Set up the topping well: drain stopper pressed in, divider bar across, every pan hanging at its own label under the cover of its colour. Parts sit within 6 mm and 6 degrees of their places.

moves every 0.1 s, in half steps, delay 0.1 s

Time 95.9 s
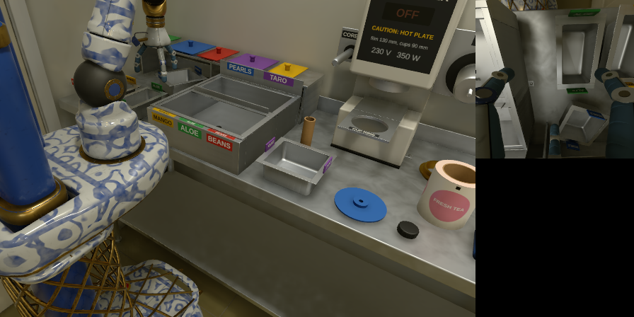C534 R431601529498600499455500589136t500424646i565538647m434538646e443497458

R398512519503458499500
R397514517500460500500
R400516516500460500500
R409522516501464498500
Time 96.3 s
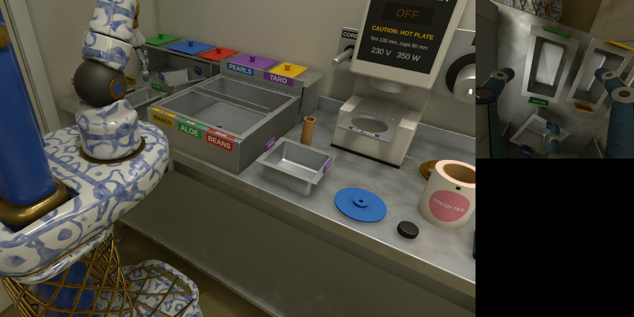C534 R409604533499600499430500571136t500424646i565538647m434538646e439501467

R424528512503470499500
R453532507502482501500
R480532503500492500500
R496520500
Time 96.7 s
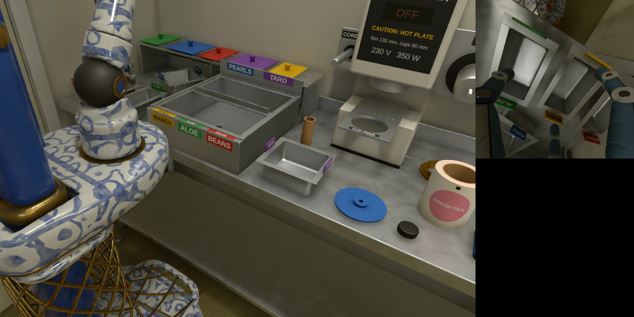C534 R395610535500600500418500557136t500424646i565538647m434538646e434506476

R500506500
hold
hold
hold
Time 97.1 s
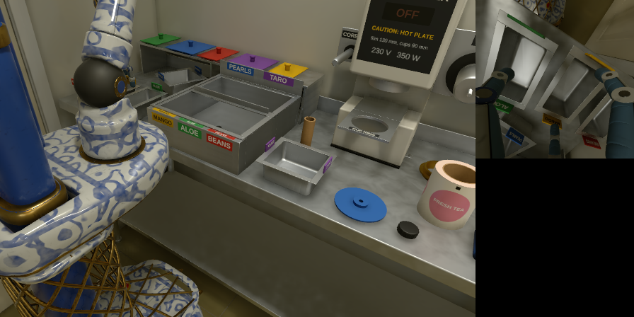C534 R395612535500600500418500557136t500424646i565538647m434538646e434507477

hold
R503510504
R504524506501500503500
R501536507
R500540504
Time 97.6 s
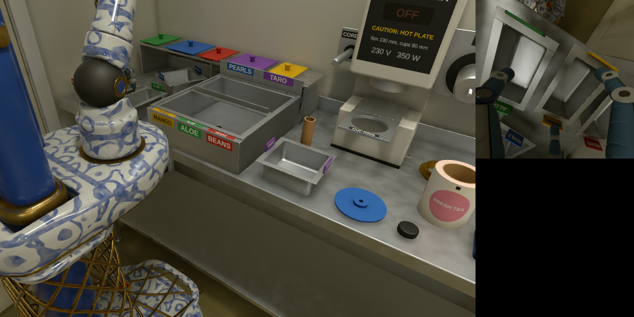C534 R396614536500600500418500557136t500424646i565538647m434538646e434508479

R499534502
R500524500
R500512500
hold
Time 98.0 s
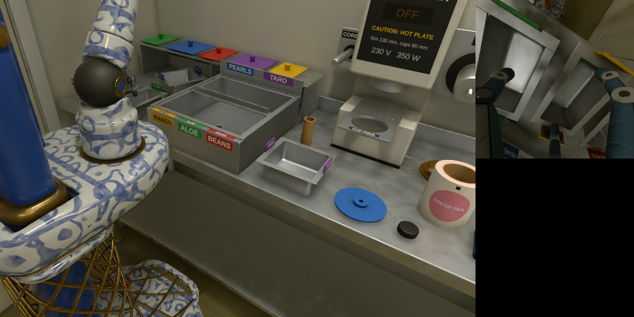C534 R396621537499600500418499557136t500424646i565538647m434538646e434511482

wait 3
Ri511507496m490506497
Ri518510491m483510492
Ri517510491m483510492
Ri514508492m486508492
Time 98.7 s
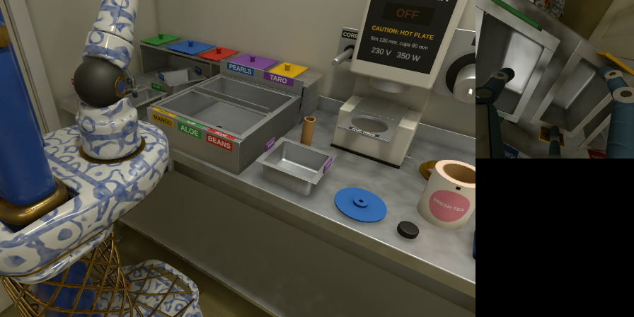C534 R395622537499600500418499557142t500424647i573543644m426542644e434512483

Ri516507491m482508488
Ri520506487m478507485
Ri524504485m476504485
Ri527501483m475501485
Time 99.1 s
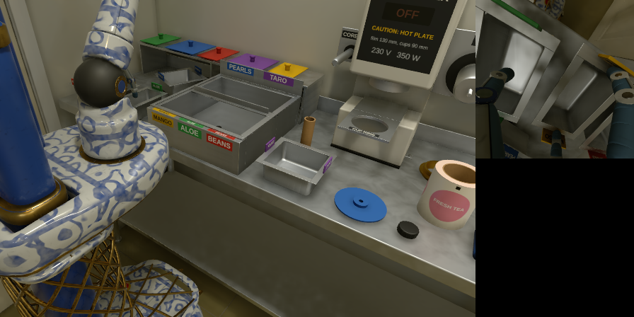C534 R395622537499600500418499557142t500424646i575549643m424549642e434512483

Ri528497484m474498484
Ri528498483m471498482
hold
hold
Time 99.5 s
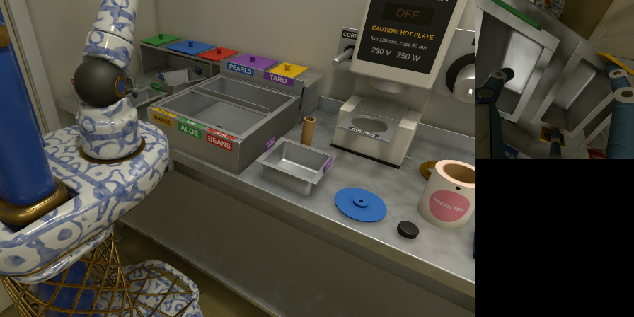C534 R395622537499600500418499557142t500424646i576544644m425544644e434512483

R501480498
R501456498
R504430497502498501500
R507410495504496502500e512466455
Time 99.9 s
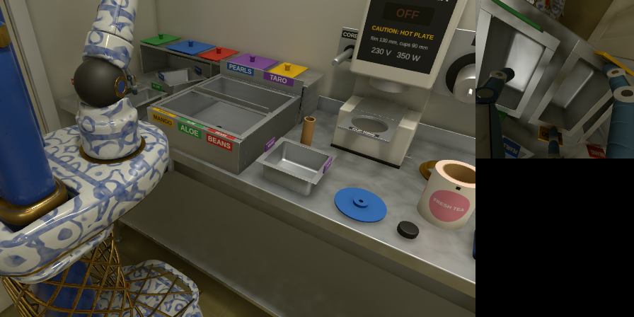C534 R396617536499600500418499557142t500424647i575541644m425541645e434510480

R509398491504496502500
R514394489504496502500
R525398482504496502500
R541408472503498504500
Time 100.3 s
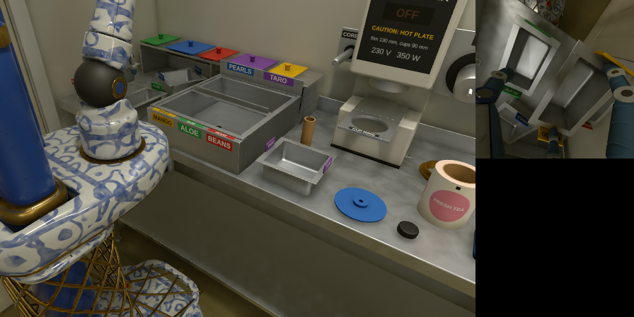C534 R398597535498600503416497554142t500424646i575541644m425540645e436501469

R563432461
R581456452500500500500
R588478447
R593494442
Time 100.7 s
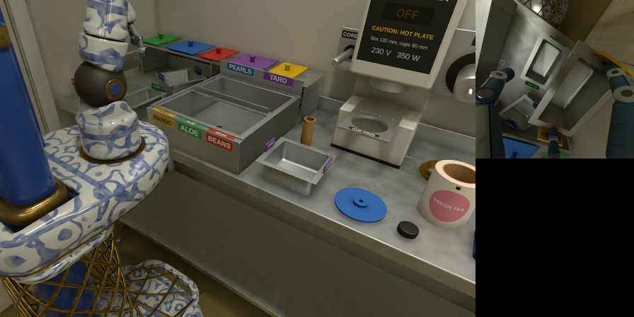C534 R410582527497600505415495553142t500424646i575541644m425540645e436493451

R595502443496502498500
R595502443
R595502443497502496500
R593500442497502496500
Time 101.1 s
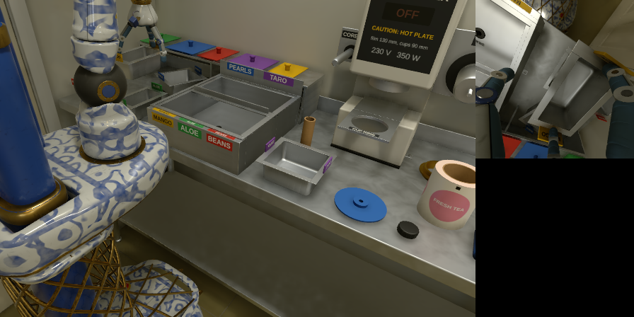C534 R430581515497600504416496554142t500424646i575541644m424540645e429489437

R593500442
R595500443496502498500
R595500443
R593502442497502496500
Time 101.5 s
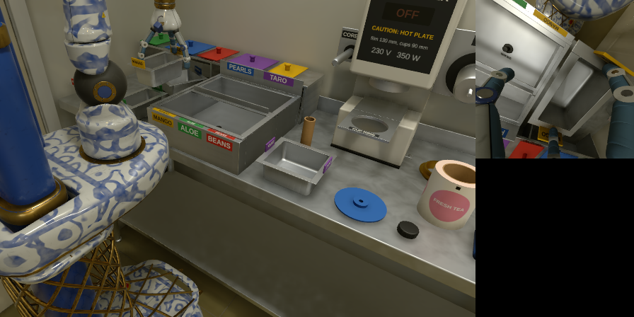C534 R450582502498600502416497555142t500424646i575541644m424540645e423488431

R585510449497502496500
R571518458
R545528474496500498500
R520530488
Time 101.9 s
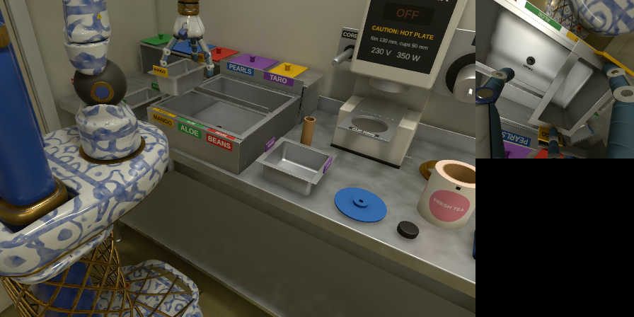C534 R468584492499600501417499555142t500424646i575541644m424540645e425488431

R505520496
hold
hold
hold
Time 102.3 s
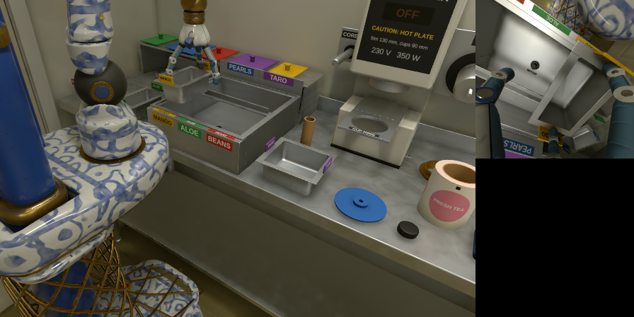C534 R470588490500600500417500555142t500424646i575541644m424540645e427488432

R499520502500502500500
R498540504
R499554502499502502500
R498558499
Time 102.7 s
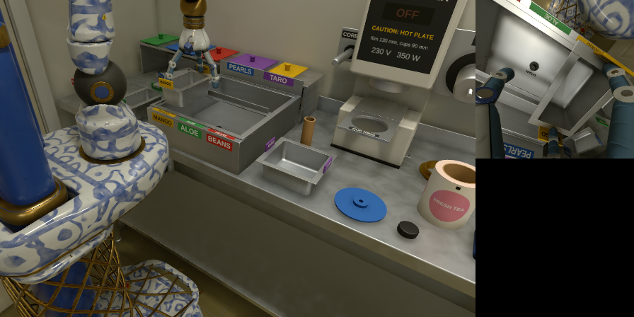C534 R470593490500600499417501556142t500424646i575541644m424540645e430489433

R498556499
R500548500
R502530501
R501516503
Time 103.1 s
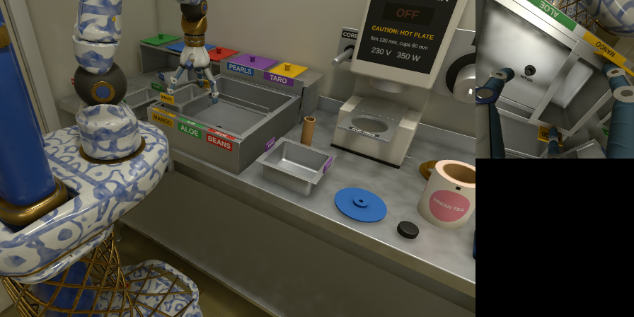C534 R470605490500600499417500556142t500424646i575541644m424540645e439490437

R503508504
R503506504
R501506503e513502500
R500506500
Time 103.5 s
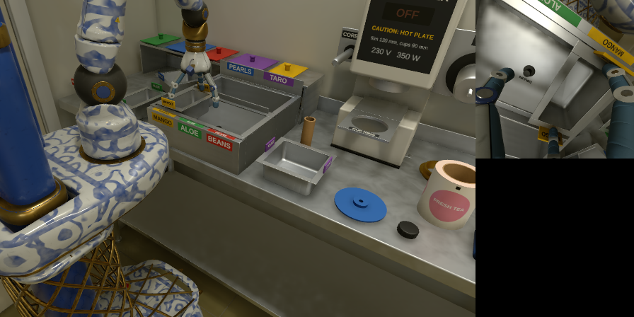C534 R471608491500600499417500556142t500424646i575541644m424540645e441491438

R501506498
R498504499
hold
hold
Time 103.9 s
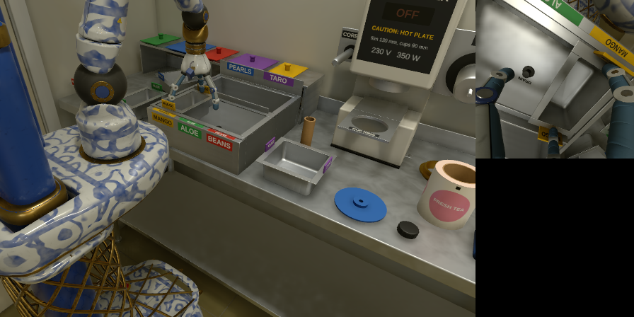C534 R471609491500600499417500556142t500424646i575541644m424540645e443491438

hold
R500502500i490497502m509498501
hold
Rm509498502
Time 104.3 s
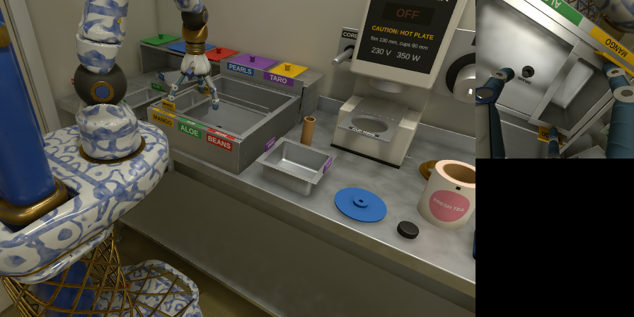C534 R470609491500600499417500556142t500424646i575540644m424540645e443491438

R500496500t500503501i491497503m508498503
R500482500t500512503i484491505m516492505
R496466503500498500500t500500501i496498502m505498502
R483460511500494500500t500505501i490494502m511494502
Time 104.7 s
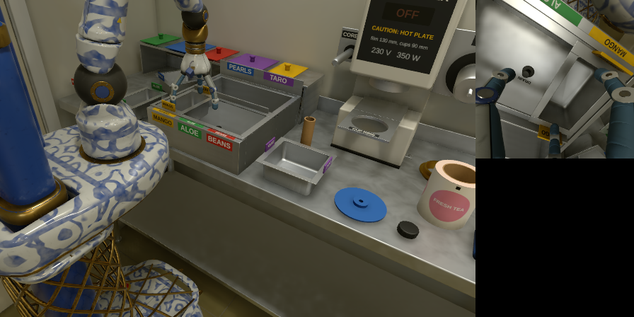C534 R470608491500600499417500556130t500428648i563536648m436537648e442491438

R465464520500490500500t500493498i508505497m493504497
R444480534501482503500
R427496546501478503500
R420506551501480503500i504502499
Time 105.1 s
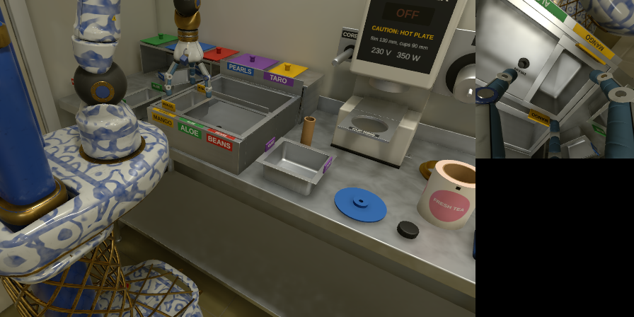C534 R463601495500600500413500549128t500426647i561536648m438536648e436490436

R417508552501486503500
R417508552
R419508553502504501500
R418510554500514500500
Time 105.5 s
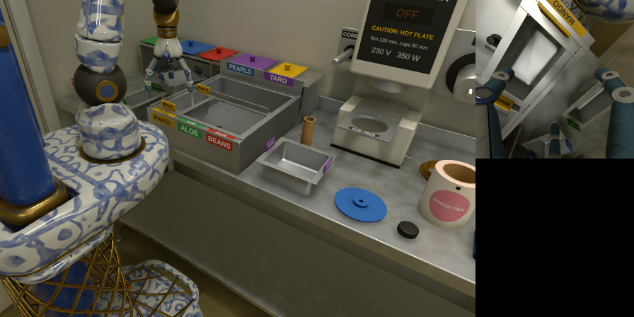C534 R446602506499600499408499540135t500424647i566538647m435538646e438491442

R421512554501520498500
R431522546501520498500
R443528536503518499500
R467532521502512501500
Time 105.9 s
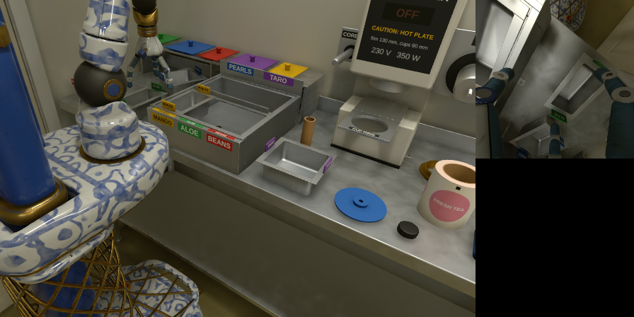C534 R429606517500600499414501551136t500424647i566538647m435538646e440494453

R486530509
R497518501
hold
hold
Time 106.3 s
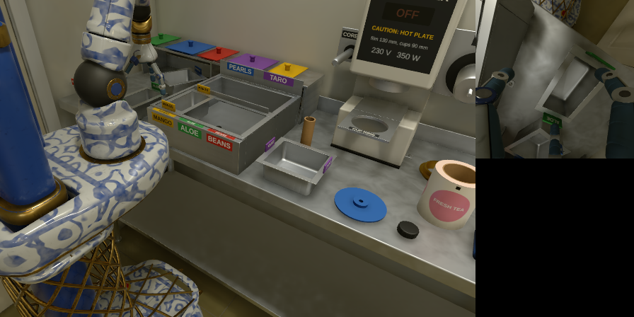C534 R424612521500600500417500555136t500424647i566538647m435538646e440497460

hold
hold
hold
R501520503
R502540505498502499500
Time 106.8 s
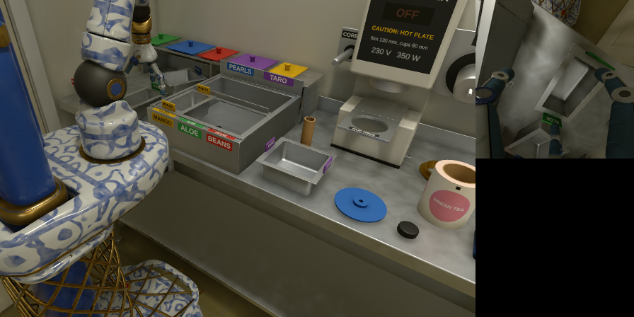C534 R424611520500600500417500555136t500424647i566538647m435538646e440497460

R503546504
R502540501
R501522498
R500508500
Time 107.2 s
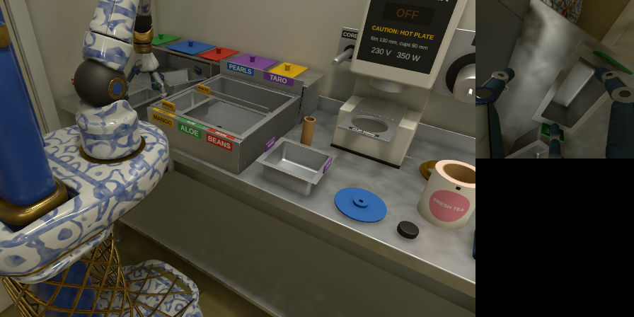C534 R424620521500600499417500556136t500424647i566538647m435538646e442501466

R500500500
hold
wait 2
Ri511506496m489506497
Ri518510492m483510492
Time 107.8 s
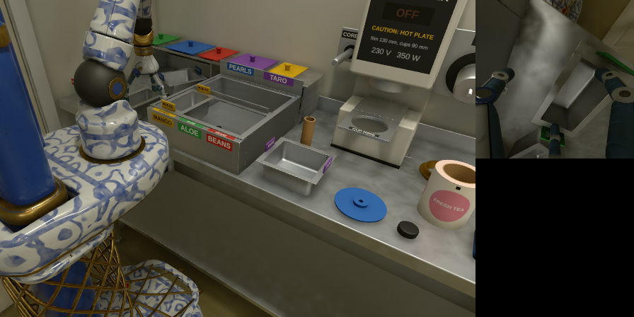C534 R424621521500600499417500556136t500424647i566538647m434538646e442501467

Ri517510492m483510492
Ri514508492m485508491
Ri517508489m481508488
Ri521507485m478507485
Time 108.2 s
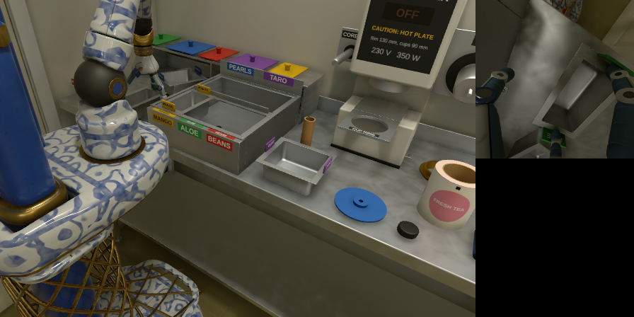C534 R424621521500600499417501556142t500424647i575547643m425547643e442501467

Ri524505485m477504485
Ri526501484m475501484
Ri527498484m474498484
Ri529499481m473497484
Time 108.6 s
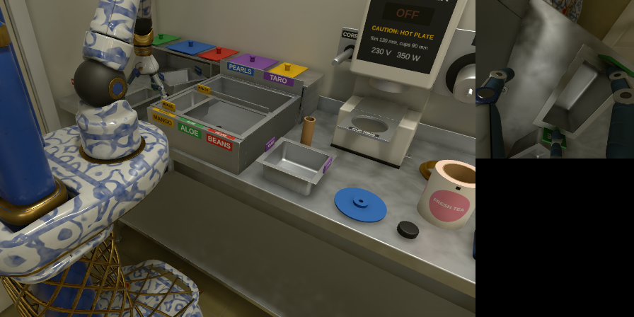C534 R424621521500600499417501556142t500424647i575548643m424547643e442501467

hold
hold
R498482499
R495462497502498501500
